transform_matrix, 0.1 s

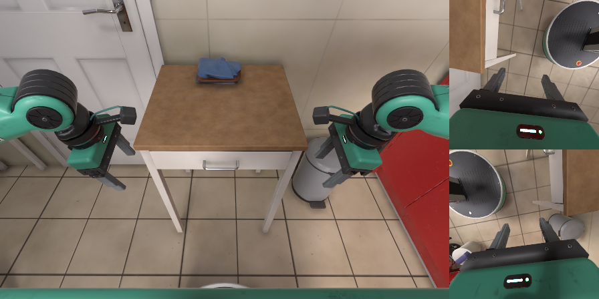R 417 -229 896, 9 18 -98, 100 -1 9, 66. L 419 229 896, 9 -18 -98, -100 0 -9, 80. Base. Head 0 50. Camera 131 0 1308, 64 0 -77, 0 -100 0
right matrix: -0.008 0.996 0.088 0.417 0.984 -0.008 0.175 -0.229 0.175 0.088 -0.981 0.896; gripper: 0.066
left matrix: -0.018 -0.995 0.093 0.419 -0.984 0.001 -0.176 0.229 0.175 -0.095 -0.980 0.896; gripper: 0.080
base: 0.000 0.000 0.000
head: 0.000 0.873

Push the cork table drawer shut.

done
